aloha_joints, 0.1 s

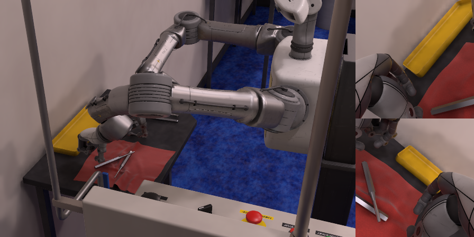R joints 88 28 -79 99 -128 83 -88, 582 61 55, 0 0 -100, 100 -1 0, 11, tips 16 31 122, 18 70 124, 7 47 80, -11 43 71. L joints 104 62 -121 100 -126 21 -113, 672 216 54, 15 -1 -99, -90 41 -14, 10, tips 17 -32 122, 18 -70 124, 7 -47 80, -11 -43 71. Torso joints 630. Base. Camera 49 1444 1067, 22 -81 -54, -96 -26 1
[1.810, 1.085, -2.104, 1.750, -2.198, 0.370, -1.979, 0.10, 0.017, -0.032, 0.122, 0.018, -0.070, 0.124, 0.007, -0.047, 0.080, -0.011, -0.043, 0.071, 1.527, 0.495, -1.385, 1.725, -2.228, 1.454, -1.531, 0.11, 0.016, 0.031, 0.122, 0.018, 0.070, 0.124, 0.007, 0.047, 0.080, -0.011, 0.043, 0.071, 0.630, 0.000, 0.000, 0.000]

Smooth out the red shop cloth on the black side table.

[1.661, 1.150, -1.888, 1.686, -1.986, 0.510, -2.243, 0.10, 0.017, -0.032, 0.123, 0.018, -0.070, 0.124, 0.006, -0.047, 0.079, -0.011, -0.043, 0.071, 1.527, 0.496, -1.385, 1.725, -2.228, 1.454, -1.531, 0.11, 0.016, 0.031, 0.122, 0.018, 0.070, 0.124, 0.007, 0.048, 0.079, -0.011, 0.043, 0.070, 0.630, 0.000, 0.000, 0.000]
